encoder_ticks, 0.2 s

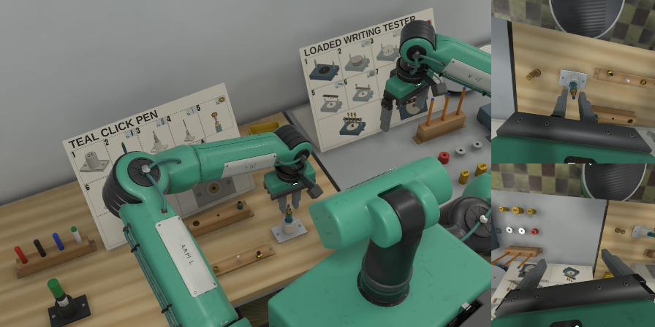R joints 116 87 -89 123 -74 112 -141, 389 -452 1070, 0 0 -100, 0 100 0, 110. L joints 112 -3 -108 99 -71 69 -100, 439 -140 928, 1 0 -100, 25 97 1, 22. Torso joints 561. Camera -212 424 2035, 55 -38 -74, -61 -79 -5
3364,3038,1038,3444,1210,3318,442,110,3321,2014,822,3173,1242,2837,916,22,561

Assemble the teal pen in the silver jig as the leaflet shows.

3364,3038,1038,3444,1210,3318,442,110,3335,2024,838,3176,1254,2852,911,26,561
